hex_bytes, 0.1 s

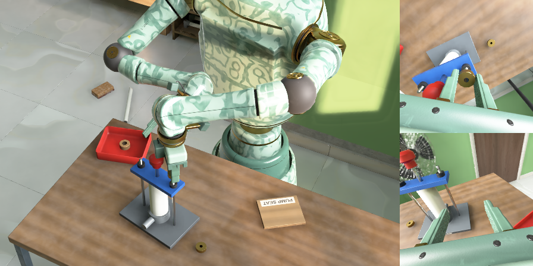R -114 1236 1225, -59 31 -75, -79 0 62, 64. L -57 1160 1030, 0 100 0, 25 0 -97, 29. Base. Camera 1394, 1 70 71, 100 -1 0

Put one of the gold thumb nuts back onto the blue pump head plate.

8008008008008008006B28017FD817800800800C6C800800800
